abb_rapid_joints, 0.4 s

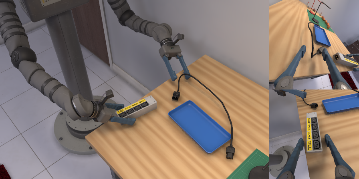R joints 60 10 -50 36 -110 83 -107, 699 -23 28, 5 75 -66, 100 -4 3, 82. L joints 9 17 2 98 -154 48 -13, 677 295 54, 90 -25 -36, -12 -93 34, 64. Camera 1418 -371 986, -61 34 -71, 55 83 -7
T_ROB_R: MoveAbsJ [60.2,10.3,-49.6,35.6,-109.7,83.4,-107.0], vmax, fine, tool0;
T_ROB_R: g_MoveTo 81.6;
T_ROB_L: MoveAbsJ [9.1,17.0,2.1,97.8,-153.7,48.0,-13.3], vmax, fine, tool0;
T_ROB_L: g_MoveTo 63.7;

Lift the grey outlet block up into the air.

T_ROB_R: MoveAbsJ [59.8,17.2,-47.6,47.7,-113.4,87.7,-97.5], vmax, fine, tool0;
T_ROB_L: MoveAbsJ [4.7,24.6,1.8,108.2,-150.7,57.1,-16.2], vmax, fine, tool0;
